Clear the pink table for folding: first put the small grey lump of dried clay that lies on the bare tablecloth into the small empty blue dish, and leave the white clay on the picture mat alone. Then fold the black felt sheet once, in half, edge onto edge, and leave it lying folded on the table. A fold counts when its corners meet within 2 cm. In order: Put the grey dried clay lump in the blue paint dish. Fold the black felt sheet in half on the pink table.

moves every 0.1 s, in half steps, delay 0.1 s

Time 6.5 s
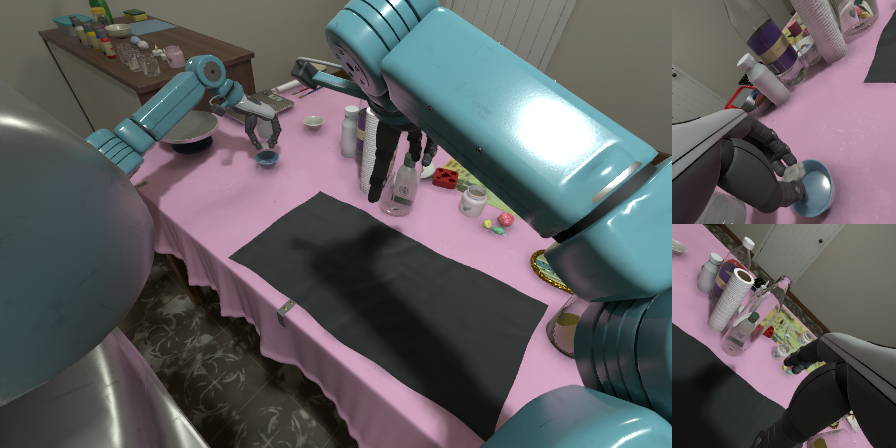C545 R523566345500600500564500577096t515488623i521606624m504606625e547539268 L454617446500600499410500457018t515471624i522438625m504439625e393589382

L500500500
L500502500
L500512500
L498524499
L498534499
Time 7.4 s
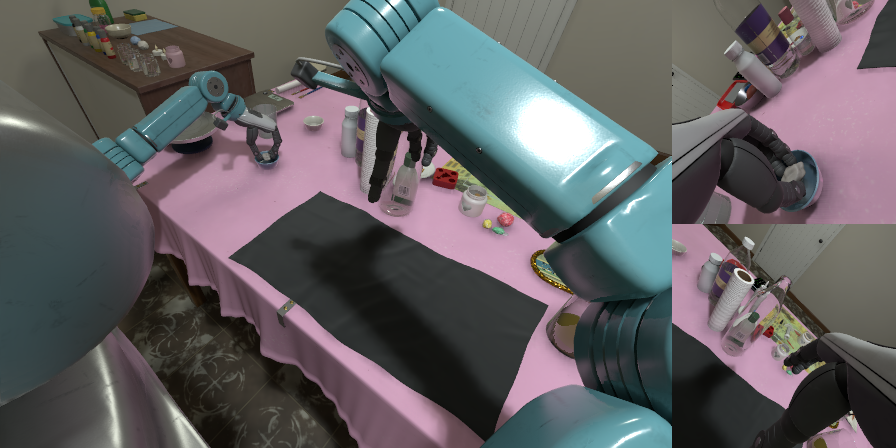C545 R523566345500600500564500577096t515488623i521606624m504606625e547539268 L454626446500600499410500457018t515471624i522438625m504439625e392594381

hold
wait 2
L500498500t500496499i499503499m500501499
Lt499500500i500501500m500501500
L500496500t500501500i500499500m500499500
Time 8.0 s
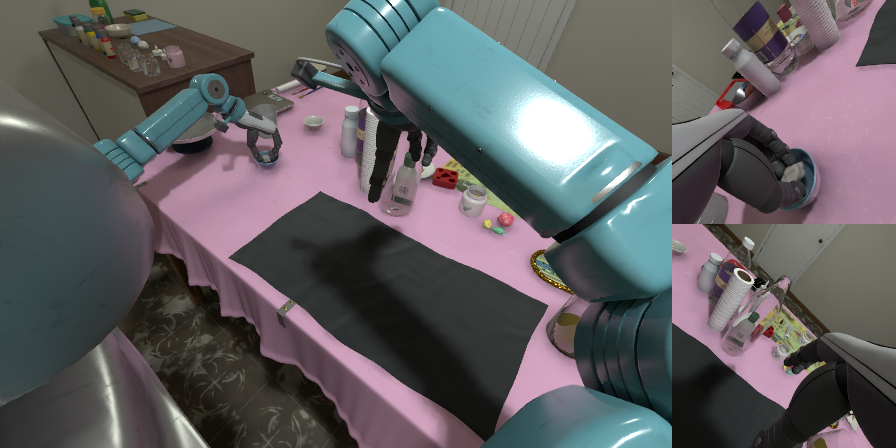C545 R523566345500600500564500577096t515488623i521606624m504606625e547539268 L454627446500600499410500457019t515472624i521438625m504439625e392594381

Lt500501500i500498500m500498500
Lt500502500i500497500m500497500
Lt500503500i500497500m500497500
Li500495500m500494500
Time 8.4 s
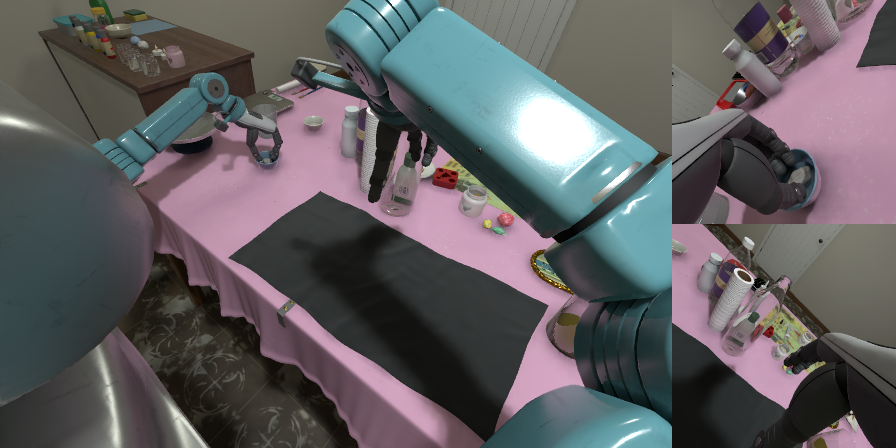C545 R523566345500600500564500577096t515488623i521606624m504606625e547539268 L454626446500600500410500457024t515474624i522435626m504436625e392594381

hold
hold
hold
R502502501 L500494500
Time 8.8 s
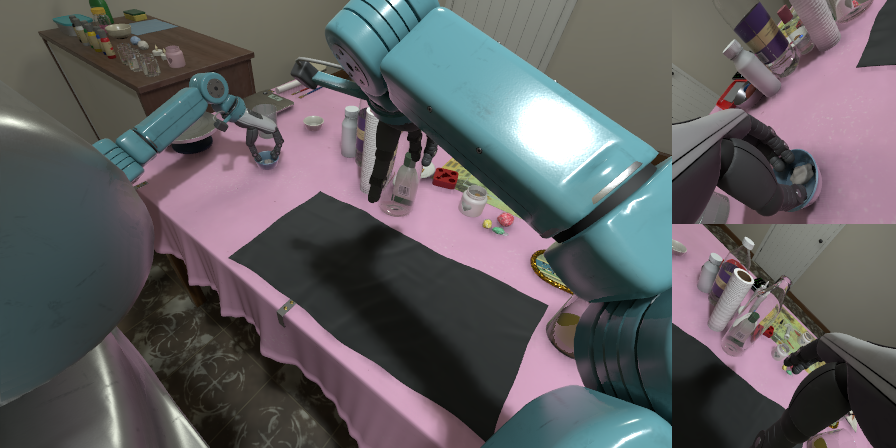C545 R523566345500600500564500577096t515488623i521606624m504606625e547539268 L453626446500600500410500457028t515475624i521432625m504432625e392594381

R502504501e500494496 L500484500m500498500e509488496
Re500486493 L500472500e517478491
Re498480492 L499466497t500499500e519468488
Re498482492 L498466499m500501500e519464488
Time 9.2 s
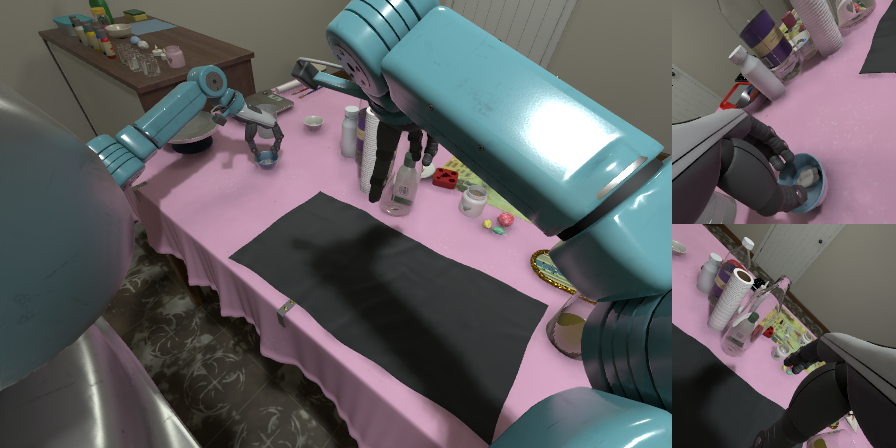C545 R523566345500600500564500577096t515488623i521606624m504606625e547537267 L453620446501600500410500457030t515476624i521431625m504431625e395589379

R500502500e498482492 L502468501e520462489
R500500500e498482492 L502470501e518464489
Re497484494 L500476500e517468491
R500498500 L500486500e514480492
